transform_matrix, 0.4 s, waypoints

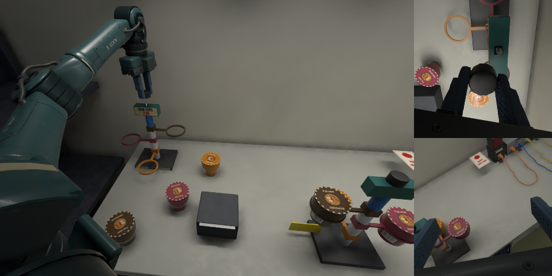R 474 -350 1296, 82 6 -57, 8 -100 0, 110. L 479 569 1180, 1 -1 -100, 97 24 1, 31. Base. Head 35 36. Camera 101 50 1432, 66 46 -59, 57 -82 0
right matrix: 0.571 0.083 0.817 0.474 0.051 -0.997 0.065 -0.350 0.819 0.005 -0.573 1.296; gripper: 0.110
left matrix: -0.238 0.971 0.008 0.479 0.971 0.238 -0.009 0.569 -0.011 0.005 -1.000 1.180; gripper: 0.031
base: 0.000 0.000 0.000
head: 0.613 0.629

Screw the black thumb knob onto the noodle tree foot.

right matrix: 0.571 0.083 0.817 0.474 0.051 -0.997 0.065 -0.351 0.819 0.005 -0.573 1.296
left matrix: -0.673 0.740 0.010 0.495 0.740 0.673 -0.004 0.572 -0.010 0.005 -1.000 1.170; gripper: 0.000
